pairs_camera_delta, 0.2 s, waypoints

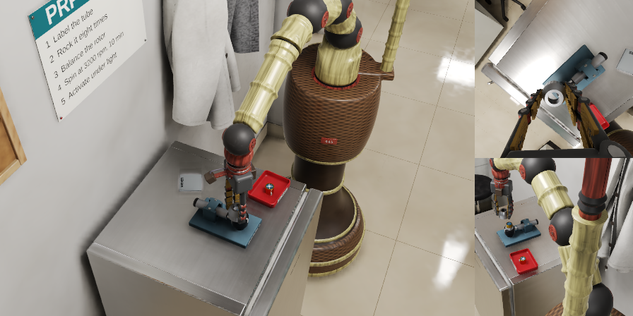R 0 151 1546, -1 71 70, -38 -65 66, 50. Base. Camera 1336, 2 -71 -70

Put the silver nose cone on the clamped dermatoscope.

position x=+8 y=-22 z=+25 rotation rx=+0.3 ry=-13.5 rz=-13.4 grip=-10 | base forward=+0 left=+0 turn_left=+0.0
